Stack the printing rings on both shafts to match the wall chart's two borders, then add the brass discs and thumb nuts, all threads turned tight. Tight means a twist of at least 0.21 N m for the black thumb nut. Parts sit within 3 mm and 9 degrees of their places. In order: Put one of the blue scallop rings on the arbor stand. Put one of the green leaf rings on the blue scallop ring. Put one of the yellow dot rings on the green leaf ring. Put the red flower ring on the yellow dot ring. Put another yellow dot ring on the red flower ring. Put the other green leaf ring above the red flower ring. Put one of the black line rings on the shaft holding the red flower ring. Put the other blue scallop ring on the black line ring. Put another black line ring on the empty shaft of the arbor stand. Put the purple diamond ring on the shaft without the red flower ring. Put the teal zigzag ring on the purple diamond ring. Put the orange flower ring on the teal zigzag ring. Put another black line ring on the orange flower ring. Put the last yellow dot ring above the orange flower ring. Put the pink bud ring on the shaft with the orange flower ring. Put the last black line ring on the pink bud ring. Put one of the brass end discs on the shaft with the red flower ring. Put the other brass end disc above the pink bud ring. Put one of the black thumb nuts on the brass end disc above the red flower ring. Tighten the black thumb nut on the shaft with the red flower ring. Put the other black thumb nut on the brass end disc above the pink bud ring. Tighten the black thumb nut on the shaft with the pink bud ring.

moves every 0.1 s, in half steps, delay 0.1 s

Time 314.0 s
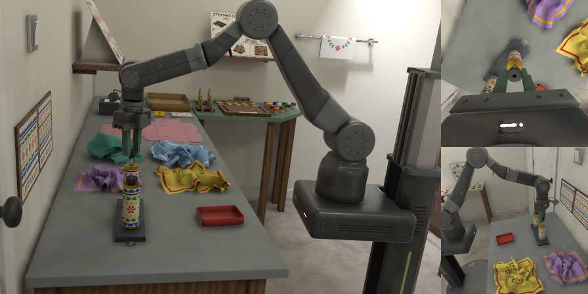C516 R442602561500600500553500585030e524500555

R502508499
R503510501
R501508502
R502506499
R502506499
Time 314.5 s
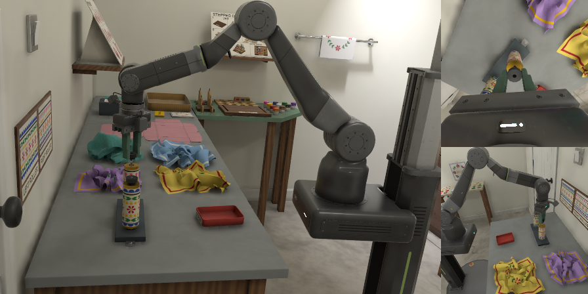C516 R442605561500600500553500585030e523501555

R503506501
R503510501
R502512499
R502510499
R502506499
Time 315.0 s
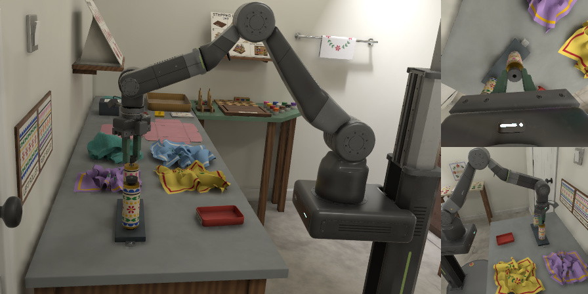C516 R442607561500600500553500585030e522502555

hold
hold
hold
R502498499500548500504
R502498499500598500500
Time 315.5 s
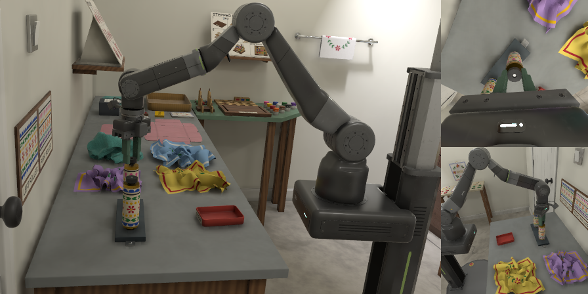C516 R442608561500600500557500582029e522502555

R502498499500616500500
R500498500500618500500
R500498500500618500500
R499498498501618502500
R499498498501618502500
